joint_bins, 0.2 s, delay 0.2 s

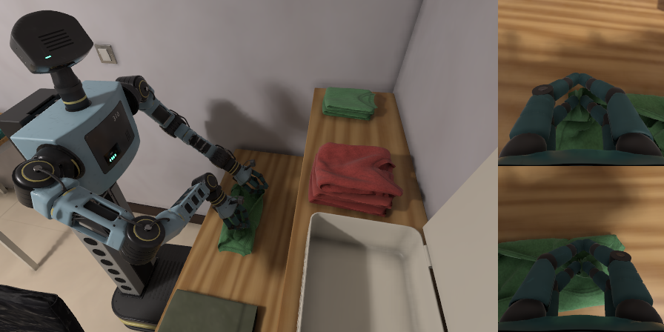R joints 63 14 -100 91 -153 78 8, 502 -7 65, 57 -7 -82, -12 -99 0, 0, tips 18 -1 131, 19 8 133, -19 9 132, -19 -7 133. L joints 6 32 -34 103 -3 -48 138, 546 189 56, 76 -6 -64, -4 -100 5, 0, tips 19 2 131, 19 -7 133, -19 -11 131, -19 5 132. Torso joints 757. Base. Camera 661 -608 921, -15 72 -67, 99 16 -5

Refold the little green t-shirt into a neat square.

132 127 122 128 131 126 133 0 128 128 128 128 128 128 128 128 128 128 128 128 115 119 137 125 94 149 142 0 128 128 128 128 128 128 128 128 128 128 128 128 128 128 128 128
